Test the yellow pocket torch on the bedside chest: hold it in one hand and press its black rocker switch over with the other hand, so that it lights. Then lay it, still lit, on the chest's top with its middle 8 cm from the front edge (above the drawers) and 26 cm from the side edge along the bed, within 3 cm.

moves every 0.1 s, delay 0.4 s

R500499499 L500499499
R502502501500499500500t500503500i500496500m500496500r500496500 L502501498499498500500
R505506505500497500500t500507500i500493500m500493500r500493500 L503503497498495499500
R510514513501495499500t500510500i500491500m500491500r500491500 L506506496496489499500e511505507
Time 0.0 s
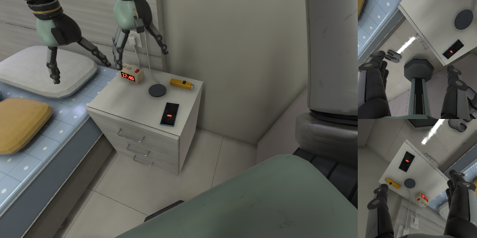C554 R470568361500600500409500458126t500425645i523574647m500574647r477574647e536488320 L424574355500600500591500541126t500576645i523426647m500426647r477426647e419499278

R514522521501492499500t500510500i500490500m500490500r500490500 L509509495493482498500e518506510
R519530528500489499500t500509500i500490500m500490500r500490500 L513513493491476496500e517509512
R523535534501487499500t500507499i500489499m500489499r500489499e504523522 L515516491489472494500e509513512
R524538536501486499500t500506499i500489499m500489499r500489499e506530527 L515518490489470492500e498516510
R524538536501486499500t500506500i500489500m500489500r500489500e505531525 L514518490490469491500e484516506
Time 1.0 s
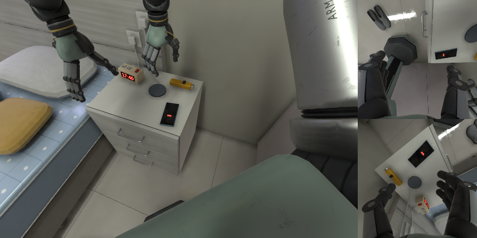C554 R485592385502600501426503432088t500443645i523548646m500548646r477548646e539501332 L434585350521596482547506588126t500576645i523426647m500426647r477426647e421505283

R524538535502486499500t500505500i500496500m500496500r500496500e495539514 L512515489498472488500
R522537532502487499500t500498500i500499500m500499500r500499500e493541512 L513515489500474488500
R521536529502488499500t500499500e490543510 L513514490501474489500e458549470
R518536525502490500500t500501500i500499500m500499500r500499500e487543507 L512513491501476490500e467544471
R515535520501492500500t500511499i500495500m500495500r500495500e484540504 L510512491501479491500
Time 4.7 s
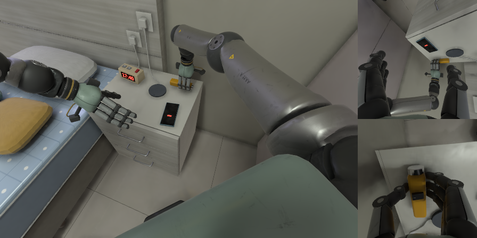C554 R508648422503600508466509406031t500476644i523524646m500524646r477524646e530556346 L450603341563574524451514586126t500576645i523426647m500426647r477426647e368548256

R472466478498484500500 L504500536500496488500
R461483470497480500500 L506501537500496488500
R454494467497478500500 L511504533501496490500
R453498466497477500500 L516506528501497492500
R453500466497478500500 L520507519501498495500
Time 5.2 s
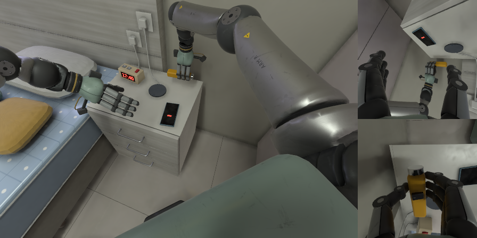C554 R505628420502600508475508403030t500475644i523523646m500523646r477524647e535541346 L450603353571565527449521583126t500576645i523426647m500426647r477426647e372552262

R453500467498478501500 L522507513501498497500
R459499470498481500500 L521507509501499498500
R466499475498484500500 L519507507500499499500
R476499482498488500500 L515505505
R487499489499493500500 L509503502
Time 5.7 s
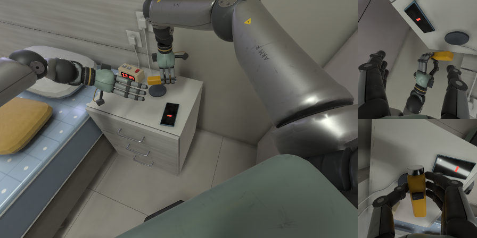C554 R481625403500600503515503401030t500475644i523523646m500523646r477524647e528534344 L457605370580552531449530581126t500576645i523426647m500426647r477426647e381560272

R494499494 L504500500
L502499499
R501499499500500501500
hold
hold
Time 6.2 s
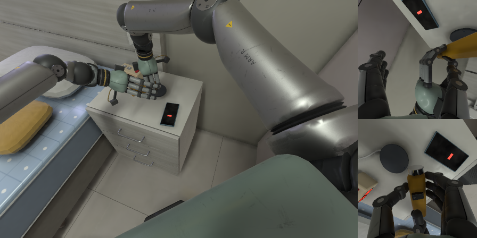C554 R465625392500600500541500409030t500475644i523523646m500523646r477524647e518533340 L466609374580550532449531580126t500576645i523426647m500426647r477426647e386564277

hold
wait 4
L503500501
R501499499 L506502503
L508505504
L507506505
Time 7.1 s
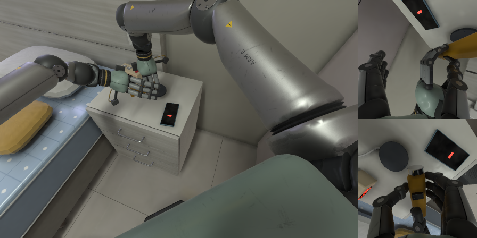C554 R464625392500600500541500409030t500475644i523523646m500523646r477524647e518533340 L466609374580550532449531580126t500576645i523426647m500426647r477426647e386564277

L504506504
L501505503
L499505502
L499505501
L499504501
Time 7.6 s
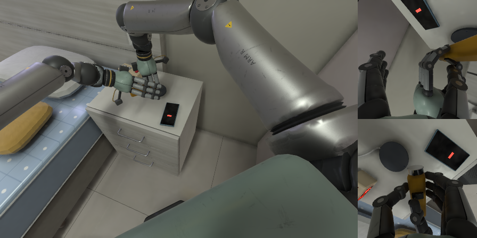C554 R464625392500600500541500409030t500475644i523523646m500523646r477524647e518533340 L469611377580550532449531580126t500576645i523426647m500426647r477426647e389564279

L500501500500500499500
hold
Lt500502499
L500499498
L496493497
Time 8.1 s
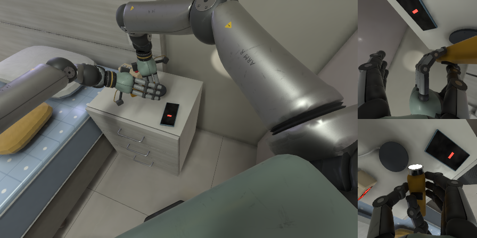C554 R464625392500600500541500409030t500475644i523523646m500523646r477523647e517533340 L469613378580550532449530580126t500575645i523426647m500426647r477426647e391565280

L490486495
R497502497 L477480489
R492507494501500501500 L466478483t500500501
R483515489502500501500 L460480475t500499500
R477521487503500502500 L461484466t500499500
R476528487503500502500 L466487461t500499500e470493463
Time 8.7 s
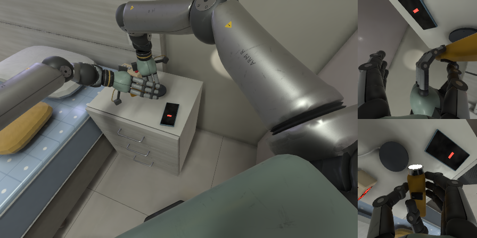C554 R464625392500600500541500409030t500475644i523523646m500523646r477523647e517533340 L466611377581550532449531580126t500576645i523426647m500426647r477426647e389564279

R480532489502500502500 L471490460e473493462
R489532493502500502500 L481494468
R498530497 L489496479
R502522500 L496498490
R502513500
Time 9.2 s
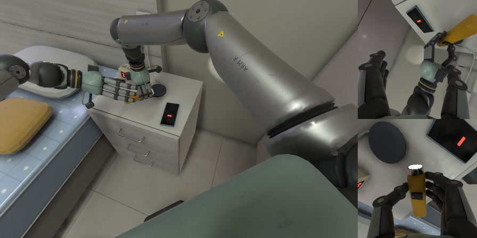C554 R455635387498600503541504409030t500475644i523523646m500523646r477523647e513539339 L447601363580550533449531580126t500575645i523426647m500426647r477426647e373560263

R501505499
hold
hold
hold
hold
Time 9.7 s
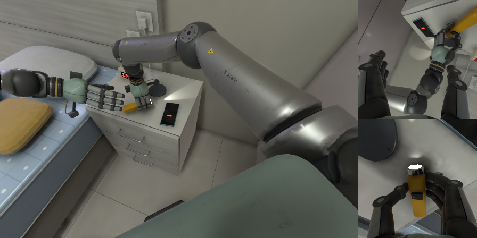C554 R451648386496600505541506409030t500475644i523523646m500523647r477523647e511548339 L441600353581550532449531580126t500576645i523426647m500426647r477426647e367559253

hold
R502499499 L502499500
hold
R502499500 L502499500
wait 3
Rt500512496i500493498m500493498r500492498
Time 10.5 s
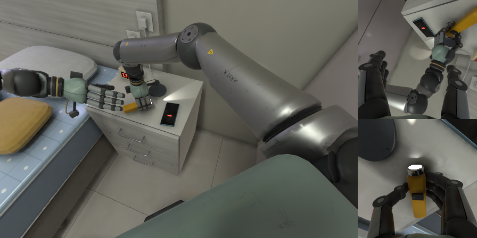C554 R452649386496600505541506409030t500475644i523523646m500523646r477523647e511549339 L441600353581550532449531580126t500576645i523426647m500426647r477426647e367559253

Rt500499500i500499500m500499500r500499500
R501498499i500501500m500501500r500501500
R501497499
Rt500501500i500501500m500502500r500502500
R502496499t500500499i500501500
R502492499t500496500i500506500m500505500r500505500
R501487499t500491500i500511500m500508500r500509500
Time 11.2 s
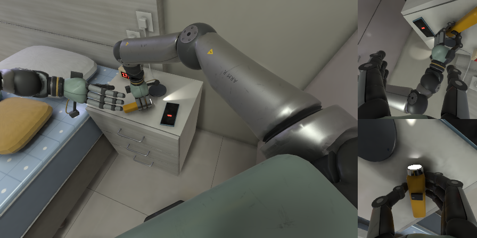C554 R452649386496600505541506409033t500472645i523523647m500524647r477524647e511549339 L441600353581550532449531580126t500576645i523426647m500426647r477426647e367559253

R501478497t500488500i500512500m500511500r500511500
R503468495t500487501i500511500m500512500r500512500e504478500
R505458491t500490501i500509500m500510500r500510500e511468501
R507454486t500494500e516466501
R508458484i500503500e516473501
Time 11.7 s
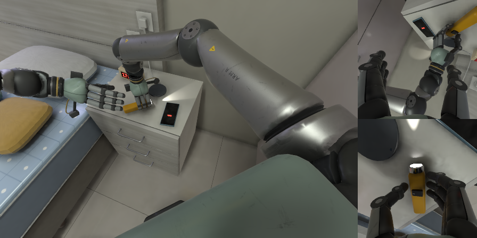C554 R452646386496600505541506409042t500470644i523530647m500529647r477529647e512546339 L441600353581550532449531580126t500576645i523426647m500426647r477426647e367559253

R507465486
R505475490
R504485493
R503494496
hold
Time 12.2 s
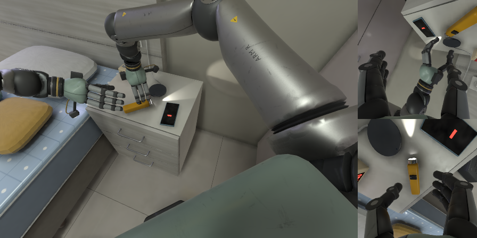C554 R454625381496600505541507409067t500457645i523542647m500541647r477542647e520530340 L441600353581550532449531580126t500576645i523426647m500426647r477426647e367559253

hold
hold
R501499499
hold
R500499499
hold
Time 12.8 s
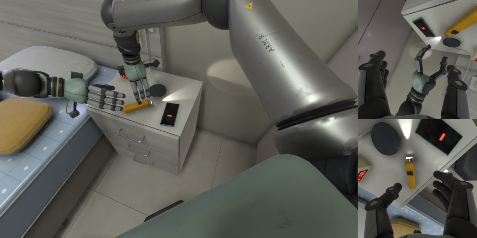C554 R455618378496600505541506409068t500456645i523542647m500542647r477542647e523526340 L441600353581550532449531580126t500576645i523426647m500426647r477426647e367559253

hold
R501499500
hold
hold
hold
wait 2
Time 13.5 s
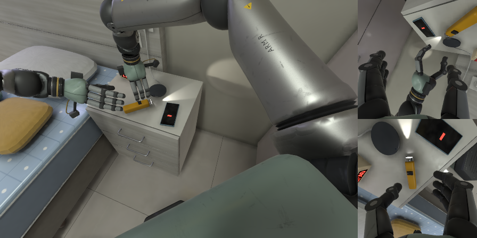C554 R455618378496600505541506409068t500456645i523542647m500542647r477542647e522526340 L441600353581550532449531580126t500576645i523426647m500426647r477426647e367559253

hold
hold
hold
hold
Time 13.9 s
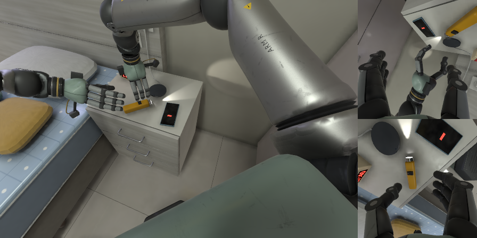C554 R455618378496600505541506409068t500456645i523542647m500542647r477542647e522526340 L441600353581550532449531580126t500576645i523426647m500426647r477426647e367559253

hold
hold
hold
hold
hold
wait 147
done
